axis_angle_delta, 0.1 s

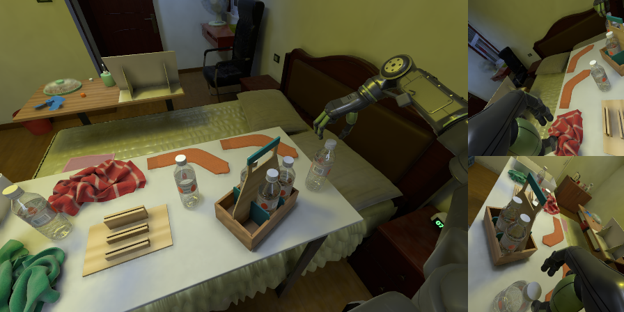R 476 -493 1051, 0 1 -100, 45 90 1, 48, tips 15 15 125, 24 78 126, 6 78 125, -10 41 66, -21 39 60. L 563 341 1219, 9 -9 -99, -62 78 -13, 23, tips 15 -28 124, 24 -65 126, 6 -66 126, -10 -41 66, -22 -39 59. Base. Camera 102 -29 1433, 69 -25 -68, -34 -94 0

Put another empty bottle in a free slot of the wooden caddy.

right position: -0.3 -0.2 -1.4; rotation: -0.20 -0.62 -0.76 0.7; gripper: 3.7; thumb: 0.0 0.6 0.0; index: 0.0 -0.6 0.0; middle: 0.0 -0.5 0.0; ring: 0.0 0.0 -0.1; little: 0.0 0.0 0.0
left position: 0.0 0.0 0.0; rotation: -0.99 0.04 -0.15 0.1; gripper: 2.3; thumb: 0.0 0.0 0.0; middle: 0.0 0.0 0.0; ring: 0.0 0.0 0.0; little: 0.0 0.0 0.0
base: 0.0 0.0 0.0
